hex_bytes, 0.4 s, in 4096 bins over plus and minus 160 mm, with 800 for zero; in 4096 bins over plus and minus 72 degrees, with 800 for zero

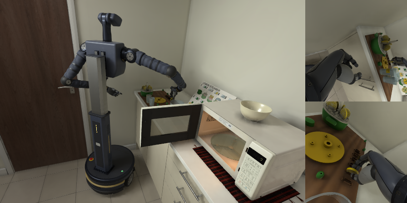R 252 648 1542, -5 99 12, -36 -13 93, 14, tips 15 32 125, 24 61 125, 6 61 126, -10 41 66, -21 39 60. L -300 640 1564, 91 18 -37, -22 -53 -82, 10, tips 15 -30 124, 15 -64 125, 6 -44 74, -10 -40 66, -22 -39 59. Base. Camera 701, 3 41 91, 100 -6 0

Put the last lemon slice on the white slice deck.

804802803800800800E677FF82D7FF8007D98008007CF801800800800800800800800800800800800800E66800800800800800800800800800800800800800800800800800800
